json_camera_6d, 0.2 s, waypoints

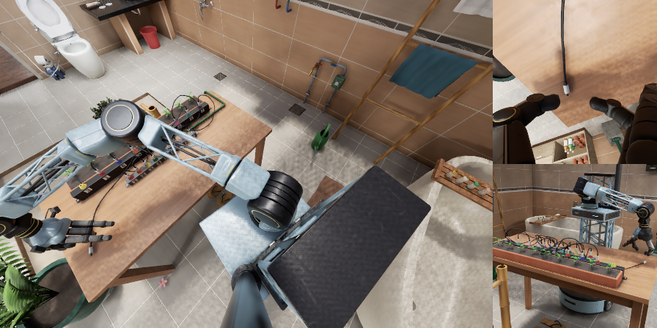R -684 324 683, 14 61 78, 94 -33 8, 48, tips 0 -37 158, 30 122 160, 0 35 160, -30 123 158. Base. Camera 832, 0 -49 -87
{"arm": {"position": [-0.684, 0.324, 0.683], "rotation": [-0.306, -0.723, 0.619, 0.942, -0.326, 0.084], "gripper": 0.048, "thumb": [0.000, -0.037, 0.158], "index": [0.030, 0.122, 0.160], "middle": [0.000, 0.035, 0.160], "ring": [-0.030, 0.123, 0.158]}, "base": [0.000, 0.000, 0.000]}

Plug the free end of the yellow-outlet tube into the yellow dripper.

{"arm": {"position": [-0.688, 0.348, 0.699], "rotation": [-0.297, -0.704, 0.645, 0.943, -0.321, 0.084], "gripper": 0.048, "thumb": [0.000, -0.037, 0.159], "index": [0.030, 0.126, 0.156], "middle": [0.000, 0.035, 0.160], "ring": [-0.030, 0.126, 0.156]}, "base": [0.000, 0.000, 0.000]}
